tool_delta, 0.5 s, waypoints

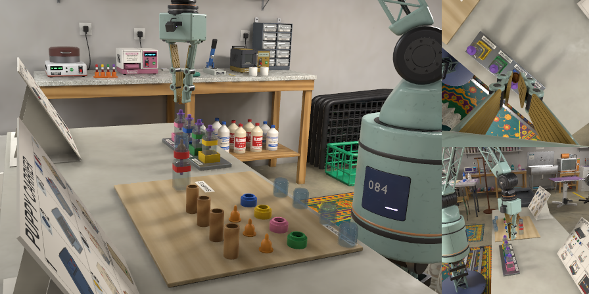R -111 232 1443, 0 100 -2, -85 1 53, 15. Base. Camera 418, 1 26 96, 100 -3 0

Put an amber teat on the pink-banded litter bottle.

R440566512497498506498 B500500500
